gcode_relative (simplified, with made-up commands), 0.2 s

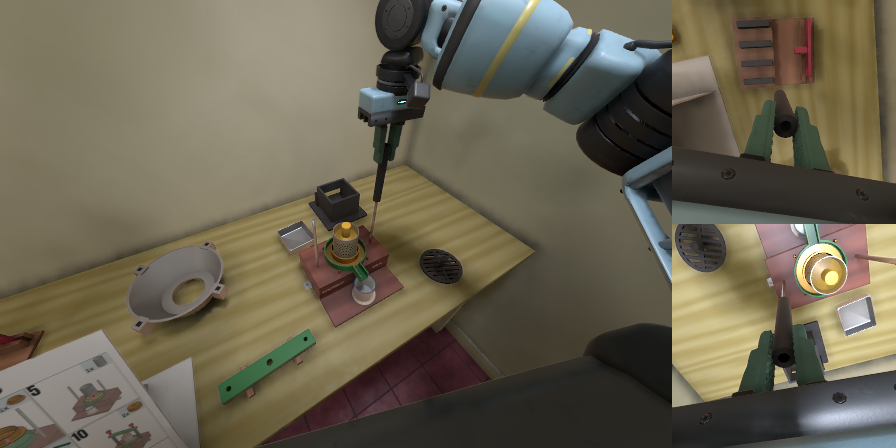R 582 -202 346, 0 0 -100, -20 98 0, 18. L 439 620 283, 3 24 -97, 99 -12 0, 18. Base. Head -12 45. Camera 186 -17 571, 69 -15 -71, -21 -98 0

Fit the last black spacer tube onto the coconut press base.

T1 G91 G1 X0.0 Y0.2 Z-5.1 A0.0 B0.0 C0.0 S8.8
T2 G91 G1 X0.0 Y0.0 Z0.0 A0.0 B0.0 C0.0 S9.3
